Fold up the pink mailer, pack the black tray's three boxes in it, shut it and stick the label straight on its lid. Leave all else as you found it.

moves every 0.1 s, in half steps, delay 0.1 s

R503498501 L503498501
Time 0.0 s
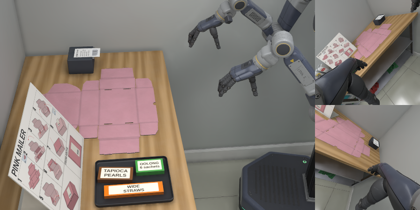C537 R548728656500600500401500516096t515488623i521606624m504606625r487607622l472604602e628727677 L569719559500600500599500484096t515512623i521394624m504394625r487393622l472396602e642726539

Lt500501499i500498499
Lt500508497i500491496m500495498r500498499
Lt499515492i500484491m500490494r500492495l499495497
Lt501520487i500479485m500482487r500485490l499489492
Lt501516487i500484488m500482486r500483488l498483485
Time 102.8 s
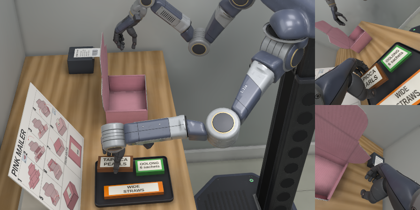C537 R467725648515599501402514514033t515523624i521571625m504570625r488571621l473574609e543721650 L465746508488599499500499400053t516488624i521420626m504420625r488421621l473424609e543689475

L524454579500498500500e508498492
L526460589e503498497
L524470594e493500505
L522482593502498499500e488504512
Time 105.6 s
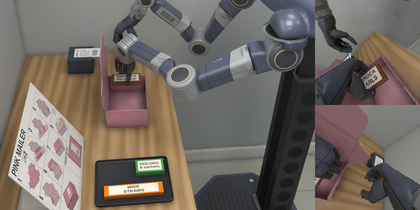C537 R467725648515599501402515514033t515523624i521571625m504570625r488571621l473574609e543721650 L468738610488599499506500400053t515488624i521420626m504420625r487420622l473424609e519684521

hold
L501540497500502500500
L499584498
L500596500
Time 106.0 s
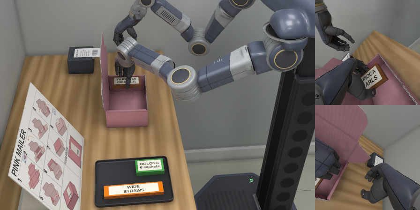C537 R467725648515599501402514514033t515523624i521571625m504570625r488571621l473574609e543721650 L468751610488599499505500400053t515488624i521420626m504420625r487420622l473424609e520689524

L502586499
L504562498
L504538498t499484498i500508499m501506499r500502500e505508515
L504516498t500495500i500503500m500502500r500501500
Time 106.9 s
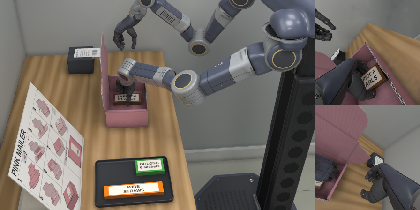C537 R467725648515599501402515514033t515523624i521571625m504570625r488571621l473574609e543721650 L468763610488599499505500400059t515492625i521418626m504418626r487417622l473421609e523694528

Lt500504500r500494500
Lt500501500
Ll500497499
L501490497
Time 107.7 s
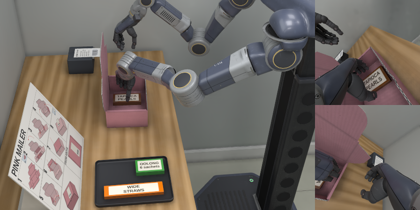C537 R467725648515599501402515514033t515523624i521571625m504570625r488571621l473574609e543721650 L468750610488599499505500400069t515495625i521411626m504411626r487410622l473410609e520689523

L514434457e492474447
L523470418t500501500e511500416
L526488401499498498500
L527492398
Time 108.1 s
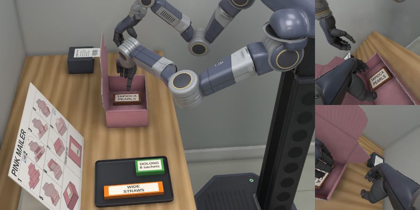C537 R467725648515599501402515514033t515523624i521571625m504570625r488571621l473574609e543720650 L471738598488599499505500400072t515496625i521410626m504410626r487410622l473407608e522687507

L528494400500498500500
L527496403500498500500e541512420
L527498403e544506426
L527500403499498498500e551510432
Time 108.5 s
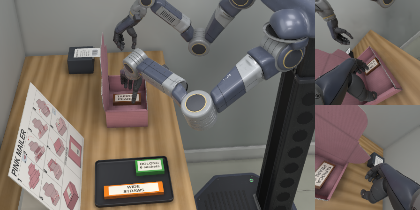C537 R467725648515599501402515514033t515523624i521571625m504570625r488571621l473574609e543721650 L477737573487599499507500400072t515496625i521410626m504410626r487410622l473407608e532690488

L527502403e556512438
L525502404e558510444
L525504404500498500500e561510449
L527508403e563510455
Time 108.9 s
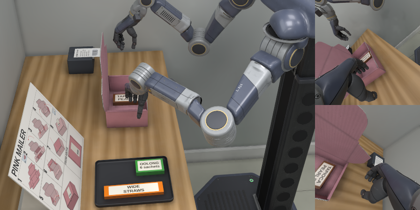C537 R467725648515599501402514514033t515523624i521571625m504570625r488571621l473574609e543721650 L482737554487599499508500400072t515496625i521410626m504410626r487410622l473407608e546693475

L528512405e562510462
L526514405499498498500e560508467
L526518405e558508472
L525522404e558508479
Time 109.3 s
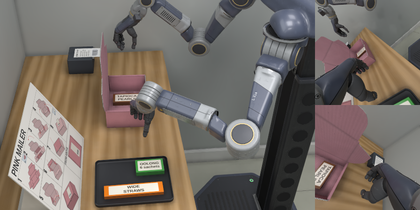C537 R467725648515599501402514514033t515523624i521571625m504570625r488571621l473574609e543721650 L489741530488599499510500400072t515496625i521410626m504410626r487410622l473407608e561695467

L524524406e554508483
L523524413498498501500e546504486
L516514447e527502492
hold
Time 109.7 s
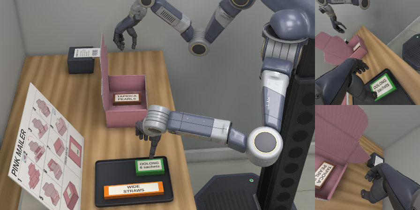C537 R467725648515599501402515514033t515523624i521571625m504570625r488571621l473574609e543721650 L493745513487599499511500401072t515496625i521410626m504410626r487410622l473407608e572696464

L500500500499500498500
hold
hold
L503498501
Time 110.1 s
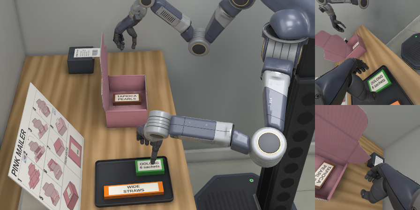C537 R467725648515599501402515514033t515523624i521571625m504570625r488571621l473574609e543721650 L493746512488599499510500401072t515496625i521410626m504410626r487410622l473407608e571696464

hold
L503498501
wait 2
L501530502
L501560502
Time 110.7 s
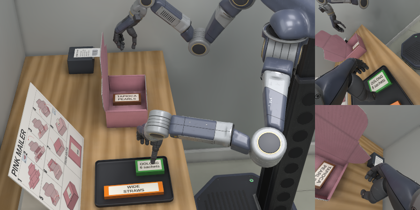C537 R467725648515599501402514514033t515523624i521571625m504570625r488571621l473574609e543721650 L493748512488599498511500401072t515496625i521410626m504410626r487410622l473407608e571697465

L501562502
L500550500
L503540501e498510510
L503530501
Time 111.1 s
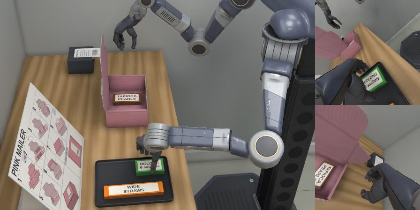C537 R467725648515599501402514514033t515523624i521571625m504570625r488571621l473574609e543721650 L493761513488599499510500401072t515496625i521410626m504410626r487410622l473407608e572702468

L503516501
hold
hold
Lt500497500i500502500m500504500r500504500l500504501
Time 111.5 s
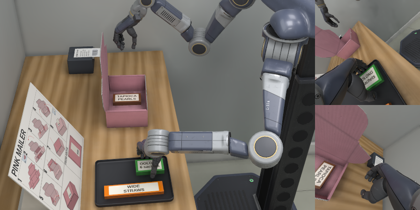C537 R467725648515599501402514514033t515523624i521571625m504570625r488571621l473574609e543720650 L493763513488599499510500401071t515496625i521410626m504411626r487410622l473409608e572703468

Lt500496500i500503500m500505500
Lt500496500i500503500m500505500r500504500l499505501
Lt500496500i500503500m500505500r500505500l499506500
Lt500496500i500503500m500505500
Lt500496500i500504500m500505500r500505500l500505500
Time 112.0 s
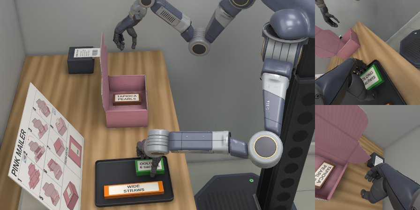C537 R467725648515599501402514514033t515523624i521571625m504570625r488571621l473574609e543720650 L493763513488599499510500401060t515491625i521414626m504417626r487417622l472417609e572703469

Lt500496500i500504500m500505500r500505500l500506500
Lt500501500i500504500m500501500r500505500l500506500
Li500504500r500505500l500505500
Li500505500r500500499l500506500
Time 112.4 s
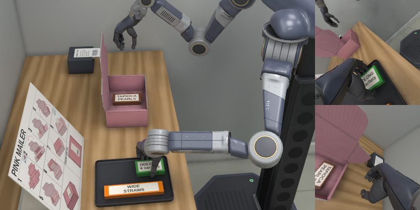C537 R467725648515599501402514514033t515523624i521571625m504570625r488571621l473574609e543720650 L493763513488599499510500401057t515491625i521419626m504420626r487421622l472423609e572703469

Li500505500l500505500
Li500501500m500501500r500501500l500499500
Lt500490499i500503499m500503499r500501500
Lt501482499i500507499m500505499r500502500
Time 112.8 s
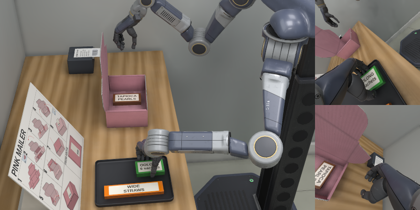C537 R467725648515599501402514514033t515523624i521571625m504570625r488571621l473574609e543720650 L493763513488599499510500401057t515492625i521421626m504420626r487422621l472426609e572703468

L502494499t501478498i499511499m500506499r500503500
L502466499t501480498i499511499
L501436502t501479497i500514498m500508499l500502500
L500430509t500479497r501504499
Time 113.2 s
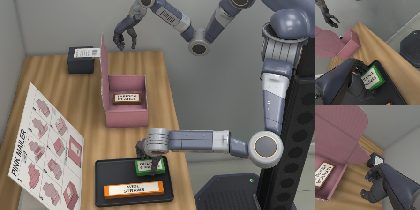C537 R467725648515599501402514514033t515523624i521571625m504570625r488571621l473574609e543720650 L493756513488599498510500401052t516489625i521421626m504421626r487422622l472425609e572701467

L497436519500502500500e482472484
L490440542e465472491
L483442565e451476502
L476452580e440480513
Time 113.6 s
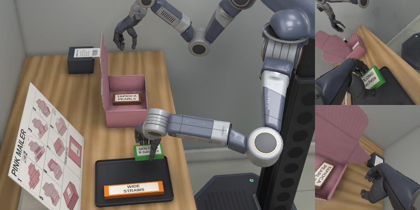C537 R467725648515599501402514514033t515523624i521571625m504570625r488571621l473574609e543721650 L491744519488599499509500400052t516489625i521422626m504422626r488423621l473426609e565695465

L474464590500502500500e435484520
L477478587e438490527
L478490580e444494531
L479498577501502502500e446496535
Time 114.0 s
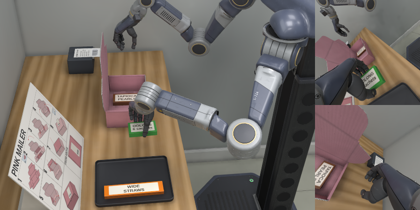C537 R467725648515599501402514514033t515523624i521571625m504570625r488571621l473574609e543720650 L485737538489599498509499400052t516489625i521422626m504422626r488423621l473426609e552692471

L479500577e444494538
L478500580
L478500580
L477498582500502500500
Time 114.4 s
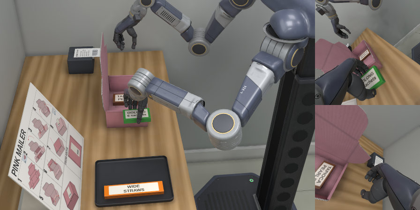C537 R467725648515599501402514514033t515523624i521571625m504570625r488571621l473574609e543721650 L479737558488599499508499400052t516489625i521422626m504422626r488423621l473426609e540691480

L477498582
L478502584e452488559
L476502585e454486564
L475502587501502502500e457488571
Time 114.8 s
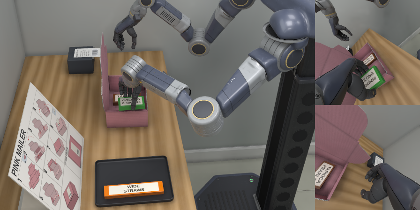C537 R467725648515599501402514514033t515523624i521571625m504570625r488571621l473574609e543721650 L474738575489599498507499400052t516489625i521422626m504422626r488423621l473426609e528688494

L477502582e465490570
L489500549e480494544
L499498513
L503498497
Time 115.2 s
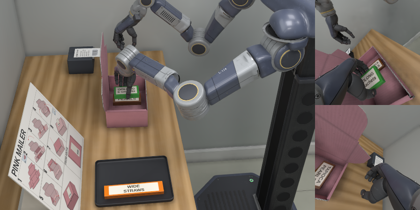C537 R467725648515599501402515514033t515523624i521571625m504570625r488571621l473574609e543721650 L470738589488599498506499400052t516489625i521422626m504422626r488423621l473426609e523687504

hold
hold
hold
hold
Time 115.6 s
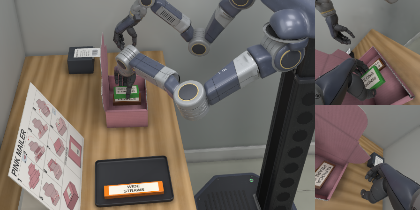C537 R467725648515599501402514514033t515523624i521571625m504570625r488571621l473574609e543721650 L470738589488599499506499400052t516489625i521422626m504422626r488423621l473426609e523687503

L501500497
hold
hold
hold
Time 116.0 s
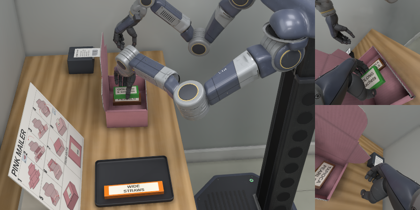C537 R467725648515599501402514514033t515523624i521571625m504570625r488571621l473574609e543721650 L469738588488599499506499400052t516489625i521422626m504422626r488423621l473426609e523687503

L503542503500504500500
L503584507500506500500
L505594507
L503584501501502502500e512532523
